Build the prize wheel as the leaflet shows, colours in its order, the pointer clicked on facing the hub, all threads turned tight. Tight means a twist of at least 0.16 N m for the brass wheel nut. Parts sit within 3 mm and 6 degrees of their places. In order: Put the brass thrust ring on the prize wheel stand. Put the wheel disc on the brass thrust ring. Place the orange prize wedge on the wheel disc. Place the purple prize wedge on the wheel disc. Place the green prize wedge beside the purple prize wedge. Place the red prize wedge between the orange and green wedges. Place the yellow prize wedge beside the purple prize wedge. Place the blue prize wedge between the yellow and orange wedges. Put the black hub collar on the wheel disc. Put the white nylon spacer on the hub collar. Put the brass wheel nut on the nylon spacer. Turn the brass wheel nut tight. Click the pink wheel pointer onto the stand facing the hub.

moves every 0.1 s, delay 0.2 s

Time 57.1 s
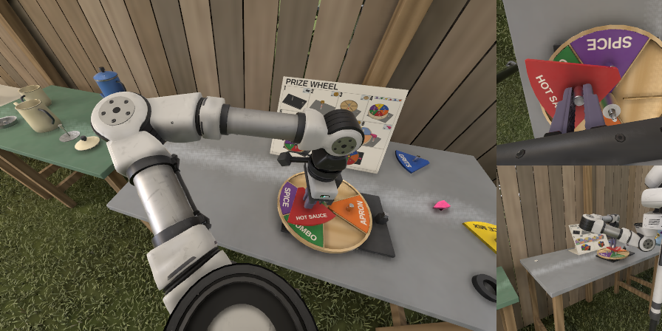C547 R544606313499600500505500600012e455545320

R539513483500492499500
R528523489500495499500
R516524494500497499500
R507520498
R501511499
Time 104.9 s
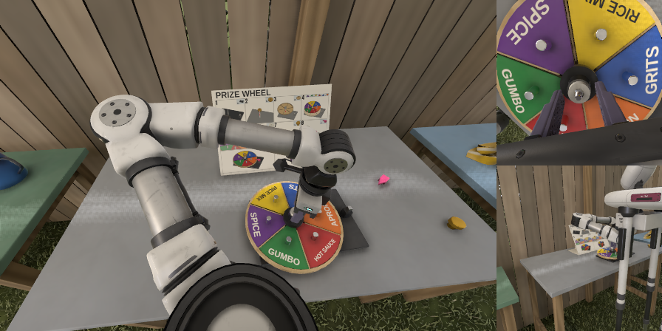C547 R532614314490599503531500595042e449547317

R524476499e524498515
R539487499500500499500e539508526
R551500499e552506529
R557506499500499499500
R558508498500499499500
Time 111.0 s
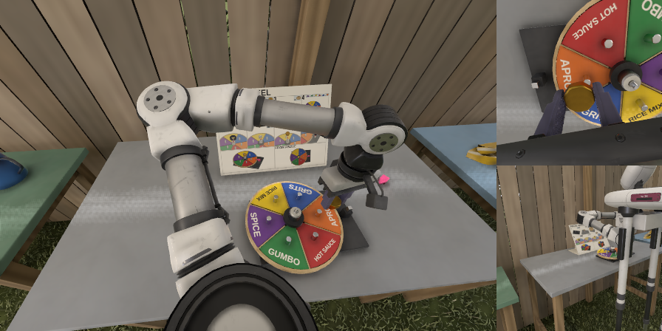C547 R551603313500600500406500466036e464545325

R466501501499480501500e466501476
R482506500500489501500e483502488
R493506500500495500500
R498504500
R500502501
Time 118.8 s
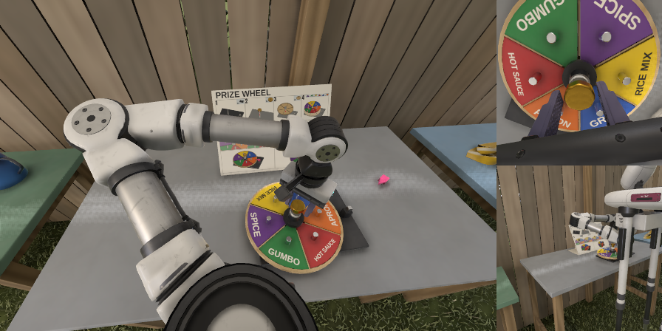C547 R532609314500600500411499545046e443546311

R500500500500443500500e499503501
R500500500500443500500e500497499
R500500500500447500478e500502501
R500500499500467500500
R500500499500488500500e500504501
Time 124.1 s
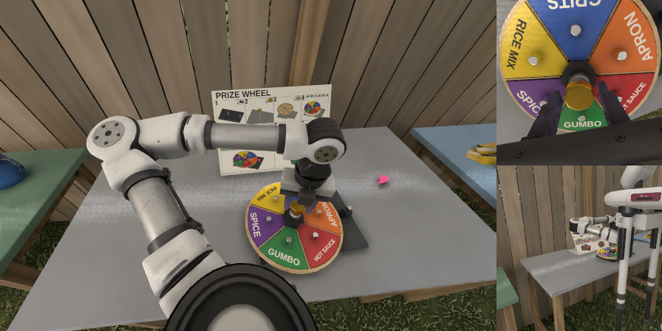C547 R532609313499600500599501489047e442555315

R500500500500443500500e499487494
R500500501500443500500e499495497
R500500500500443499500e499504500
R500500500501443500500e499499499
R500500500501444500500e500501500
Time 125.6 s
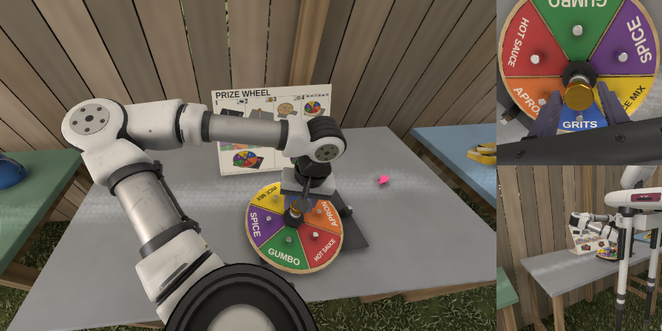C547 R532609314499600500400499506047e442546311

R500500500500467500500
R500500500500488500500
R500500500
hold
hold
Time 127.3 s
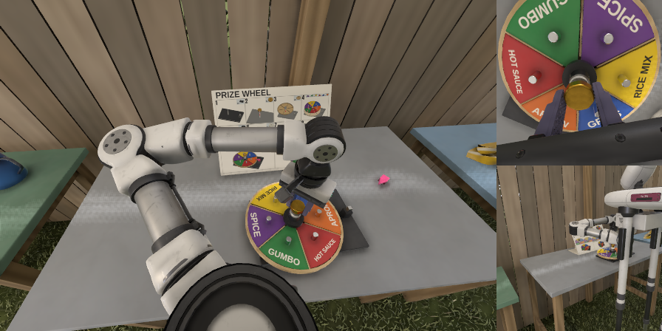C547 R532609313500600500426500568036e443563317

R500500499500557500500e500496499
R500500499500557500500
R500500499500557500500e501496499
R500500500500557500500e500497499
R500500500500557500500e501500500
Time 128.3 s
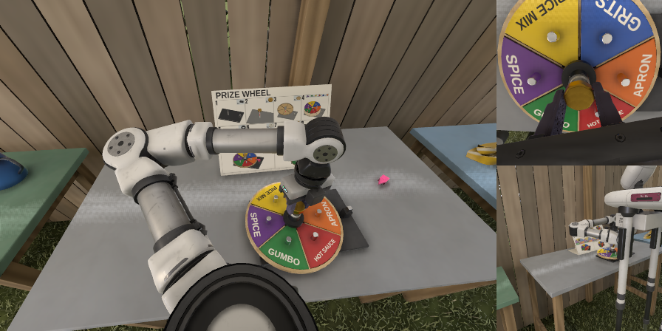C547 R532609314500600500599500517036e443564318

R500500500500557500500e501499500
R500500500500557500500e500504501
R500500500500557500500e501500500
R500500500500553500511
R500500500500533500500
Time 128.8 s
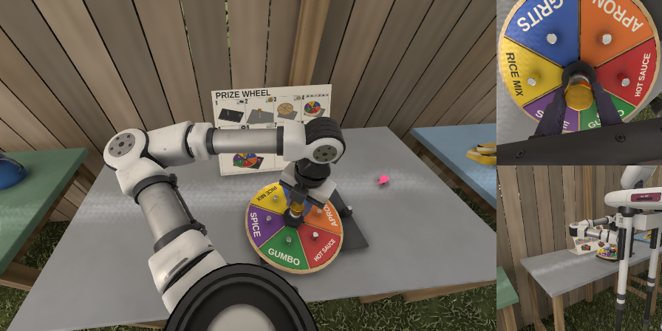C547 R532609314500600500571500430036e443565318

R500500500500512500500
hold
hold
hold
R500500500500496500500
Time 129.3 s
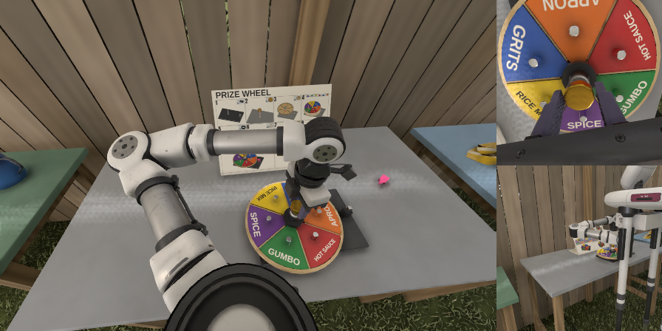C547 R532609314500600500527500404047e444567318

R500500500500476500500
R500500500500455500500e497479494
R500500500500445500500
R500500500500444500500
R500500500500443500500
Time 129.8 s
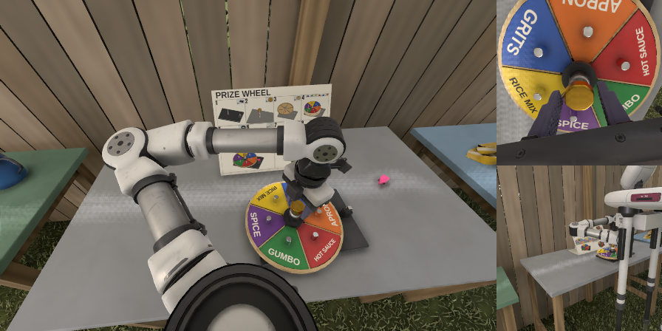C547 R532609314500600500559501419047e443562317

R500500500500443500500
R500500500500443500500
R500500500500443500500
R499500500500443500500e499489495
R499500500500444500500e499493496
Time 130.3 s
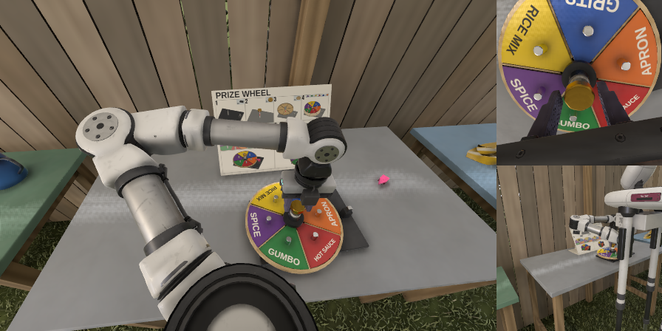C547 R532609313499600500597501522047e442547312

R500500500500444499500e499502499
R500500500501443500500e500498499
R500500500500443500500e499501500
R500500500500443500500e500501500
R500500500500443500500e500503501
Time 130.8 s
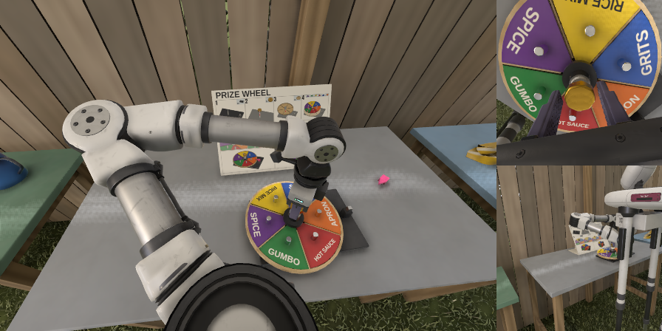C547 R532609313499600500538500592047e442546311

R501500500500443500500e501498500
R501500500500443500500e499499500
R500500500501443500500e500504502
R500500500501444500500e500500500
R500500500500444500500e500500500
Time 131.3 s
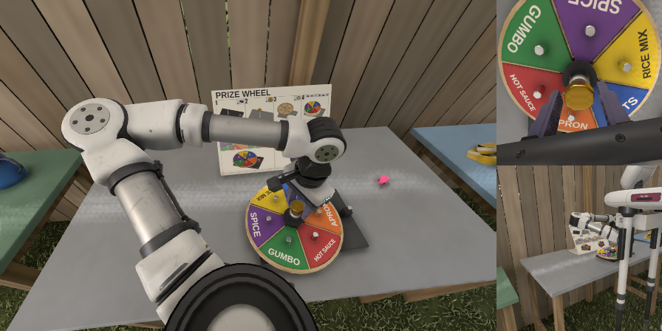C547 R532609313500600500437500578047e442546311

R500500500500443500500e499498499
R500500500500443500500e500500500
R500500500500443500500e500498499
R500500500500447500478e500505502
R500500500500467500500e500509504
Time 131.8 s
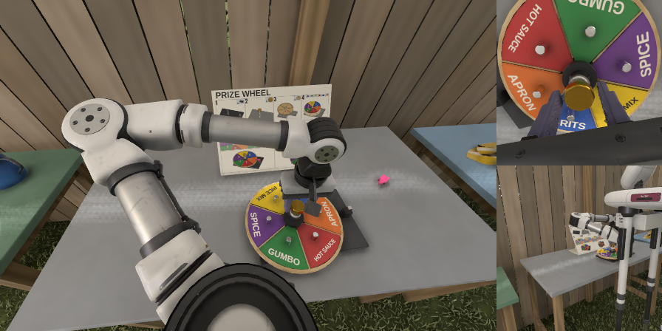C547 R532609313499600500401500484047e442546311

R500500500500488500500
hold
hold
hold
hold
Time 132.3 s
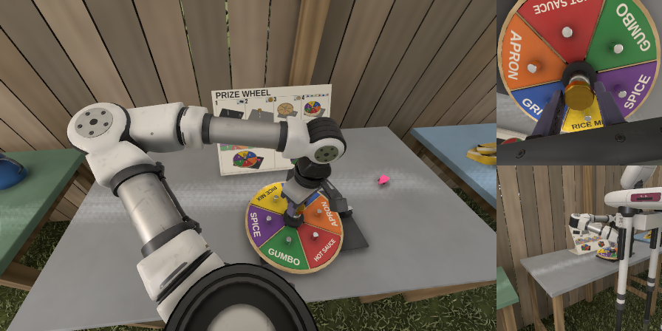C547 R532609314500600500422500437036e442548312

hold
R500500500500524500500
R500500500500547500500e499522508
R500500500500556500500
R500500499500557500500
R500500499500557500500e504526509
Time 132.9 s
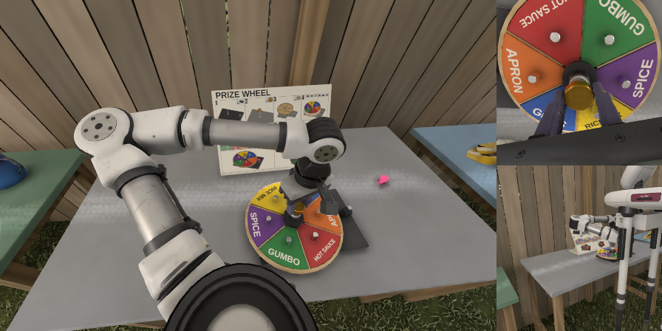C547 R532609314500600500405500467036e442552314

R500500499500557500500
R500500499500557500500
R500500499500557500500e501504501
R500500499500557500500
R500500499500557501500e500496500
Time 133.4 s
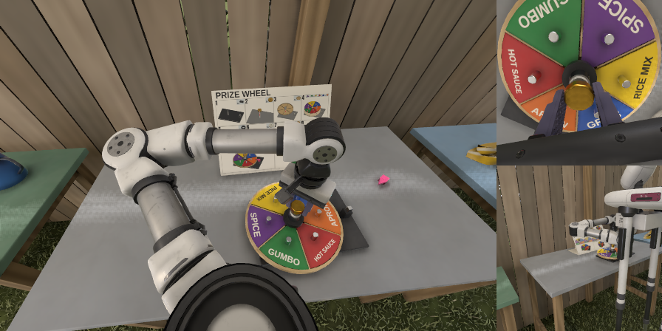C547 R532609313500600501426499567036e443565318

R500500499500557501500e502498501
R500500499500557500500e500497499
R500500500500558500500e500497499
R500500499500557500500e502502501
R500500500500557500500e500500500
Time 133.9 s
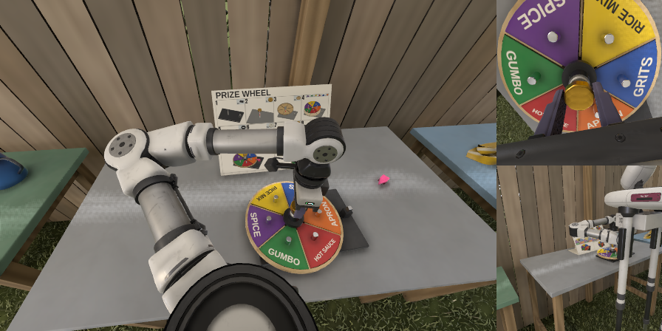C547 R532609313500600500522500598036e443565318

R500500499500557500500e502503501
R500500500500557500500e500497499
R500500500500557500500e500500500
R500500500500557500500e500496499
R500500500500557500500e502499500
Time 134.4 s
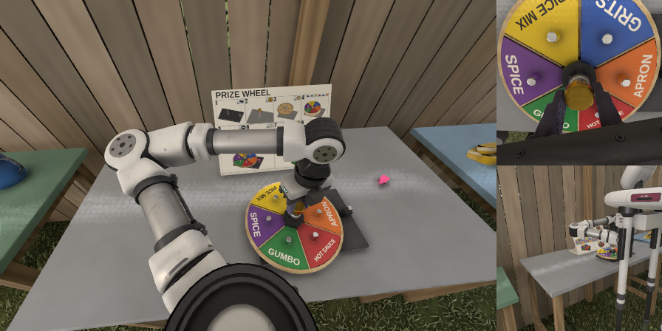C547 R532609313500600500596500528036e443564317

R500500499500557500500e502507502
R500500500500557500500e501500500
R500500499500557500500
R500500499500553500511
R500500500500534500500
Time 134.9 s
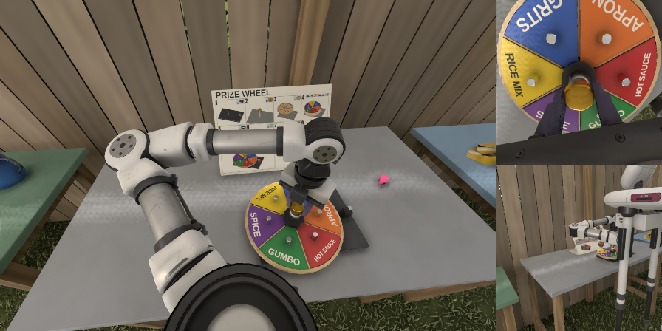C547 R532609313500600500571500429036e443565318

R500500499500513500500
hold
R500500500500496500500
R500500501500476500500e499488497
R500500501500455500500
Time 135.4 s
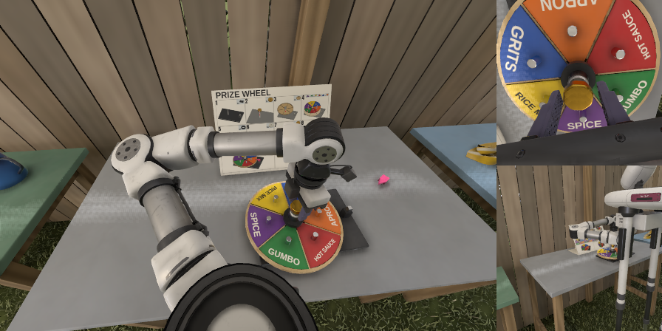C547 R532609313500600500526500403047e444569319

R500500500500445500500
R500500500500443500500
R500500500500443500500
R500500500500443500500
R499500500500443500500e498474490
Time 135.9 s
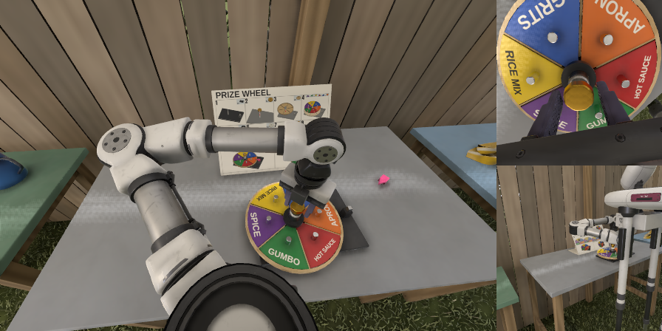C547 R532609313499600500586501449047e443560316

R500500500500444500500
R500499500500444500500
R500500500500443500500e499490496
R500500500500443500500e500497499
R500500500500443499500e500505501
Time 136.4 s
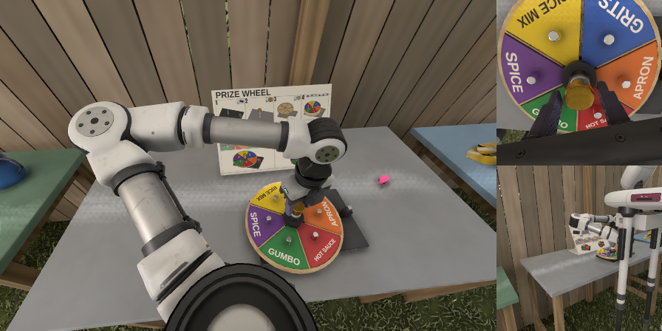C547 R532609313499600500587501550047e442546312

R500500500501443500500e499499499
R500500500501444500500e500501500
R500500500500444500500e500497499
R500500500500443500500e500501501
R500500500500443500500e500497499
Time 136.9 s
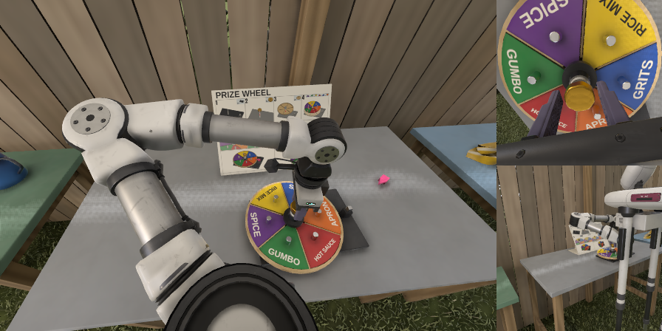C547 R532609313499600501498499600047e442546311

R500500500500443500500e499501500
R500500500500443500500e499503501
R500500500501444500500e500503501
R500500500501444500500e500499499
R500500500500443500500e500498499
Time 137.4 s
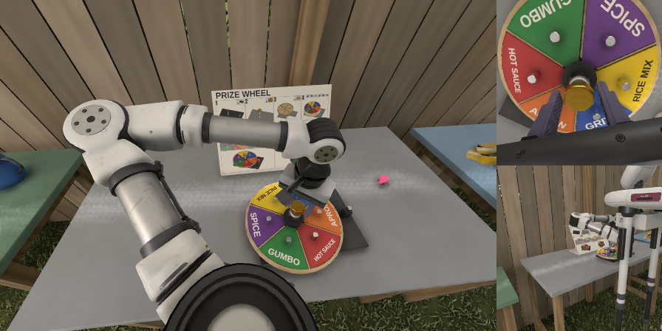C547 R532610313499600500412500547047e442546311

R500500500500443500500e500499500
R500500500500447500478e500502501
R500500500500467500500
R500500500500488500500
hold
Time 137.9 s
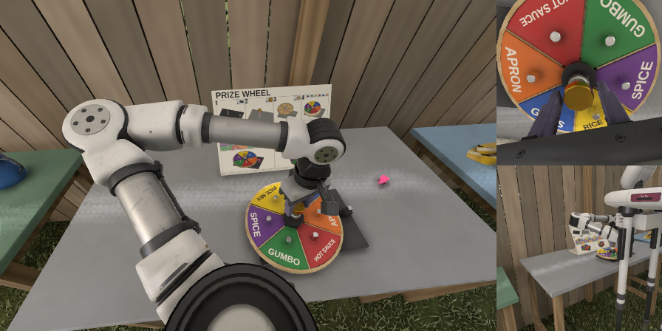C547 R532610313500600500418500443047e442546311

R500500500
hold
hold
hold
R500500500500524500500
R500500500500547500500
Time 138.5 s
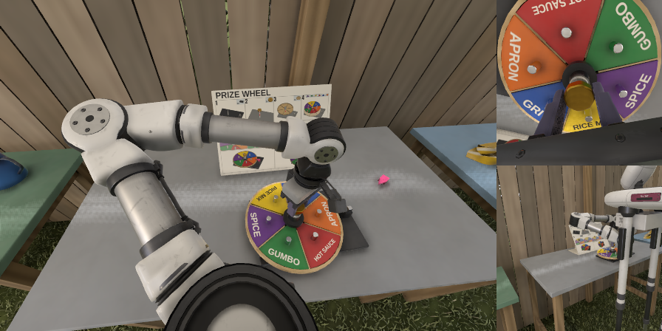C547 R532610313500600500421500439036e442546311

R500500500500556500500e500527510
R500500500500557500500
R500500500500557500500
R500500499500557500500e503524508
R500500499500557500500
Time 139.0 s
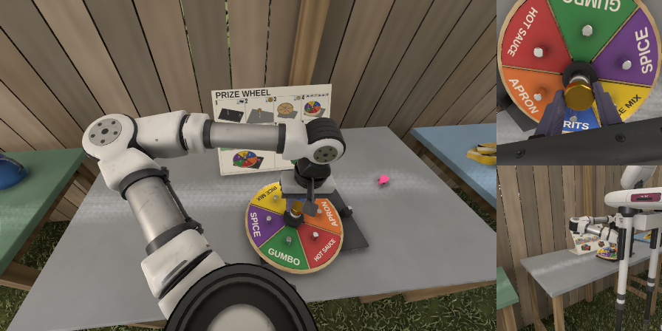C547 R532609313500600500401500511036e442556315

R500500499500557500500e503516505
R500500500500557500500e501503501
R500500500500557500500
R500500500500557500500e501496499
R500500499500557500500
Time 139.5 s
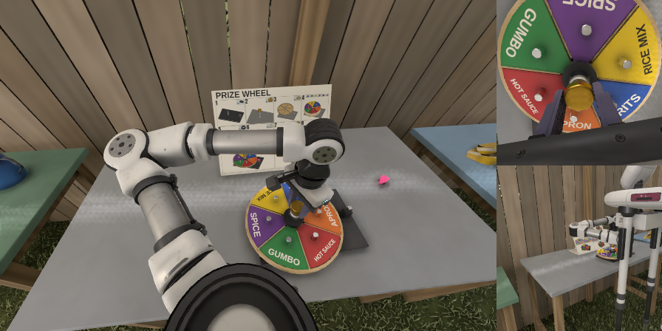C547 R532610313500600500462500592036e443565318

R500500499500557500500e500496499
R500500499500558500500e500496499
R500500499500557500500
R500500500500557500500e502502501
R500500499500557500500
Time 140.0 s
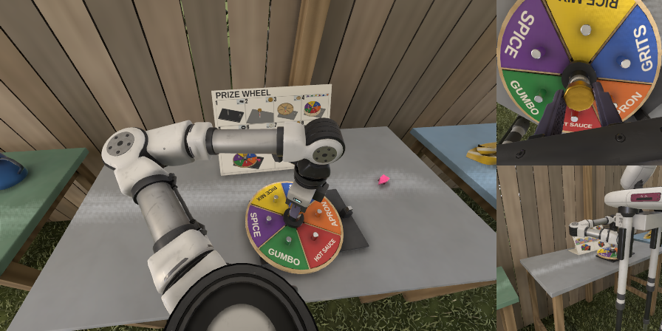C547 R532610314500600500562500578036e443564317

R500500499500555500500e499493498
R500500499500544500500
R500500499500531500500e500500500
R500500499500525500500
R500500499500524500500
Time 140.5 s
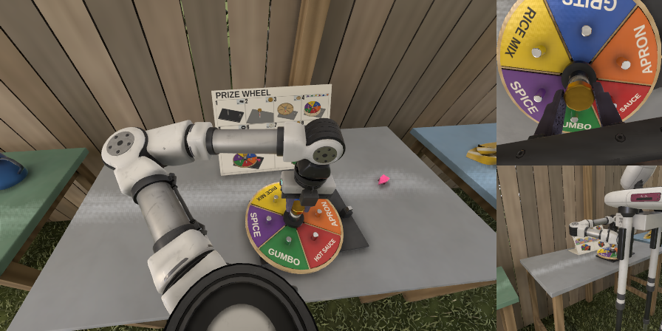C547 R532610314500600500600500492036e443564317

R500500499500524500500e500493498
R500500499500524500500e499489497
R500500499500524500500
R500500499500524500500
R500500499500524500500
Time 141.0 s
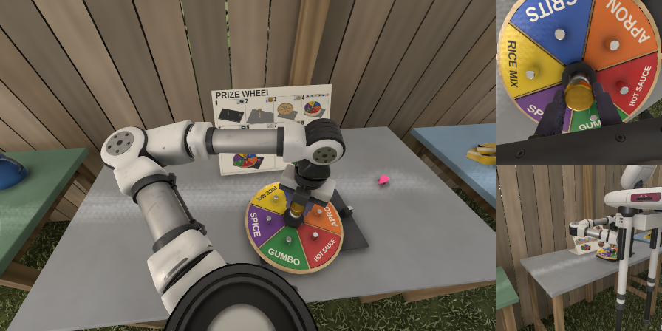C547 R532610314500600501586501448036e443563317

R500500499500524500500
R500500500500493500500
hold
hold
hold
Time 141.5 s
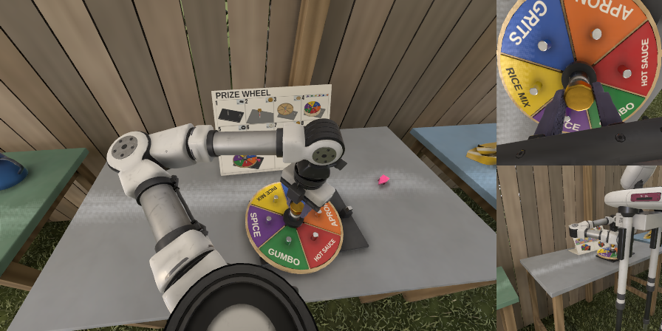C547 R532610313500600501569501427036e443566318

hold
R500500500500499500516
hold
hold
R500499500
hold
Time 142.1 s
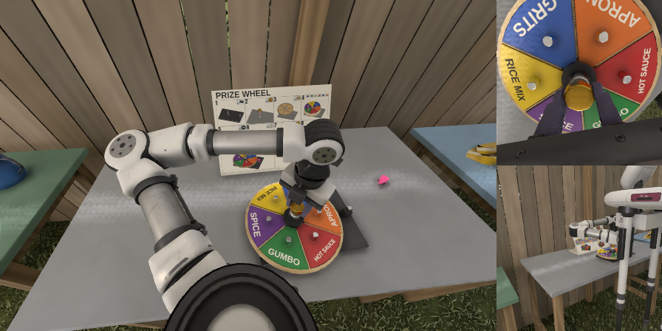C547 R532610314500600501573501432043e443566318

R500500500
hold
hold
R501490500
R504481502500500500492
R514478507
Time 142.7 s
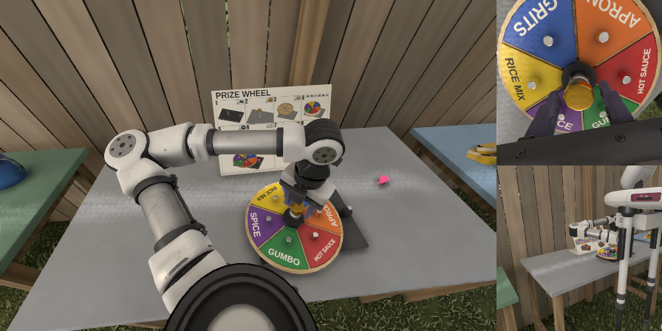C547 R532609313500600501574501432052e443565318

R527481513500501500500
R541493518500502500500
R550506522500503500500
R553513525500503500500
R554515525501502500500
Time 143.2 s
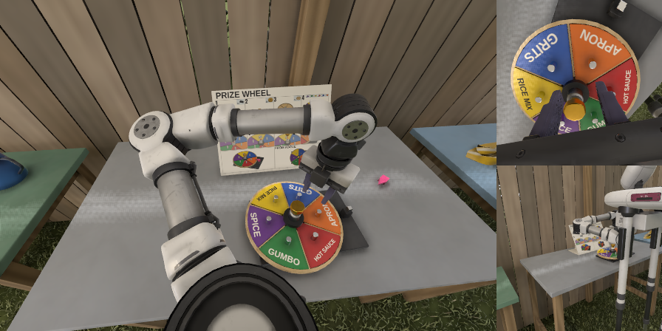C547 R546601320500600500572500431044e455559324

R554515525501502500500
R553515525501503500500
R553515525500503499500
R554515525500502499500
R554516525501502500500
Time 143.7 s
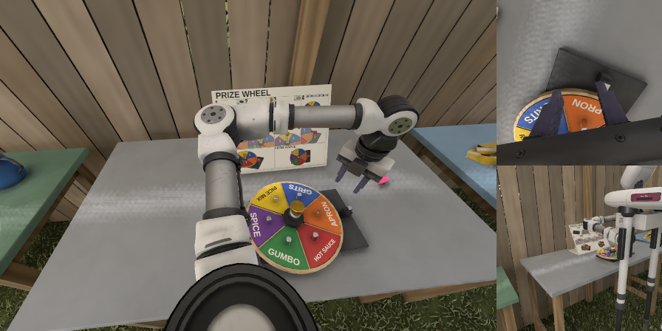C547 R574609333499600500569501427044e483560334

R554516524501503500500
R554515525501503499500
R553515525501503499500
R552515525
R550514524501502500500
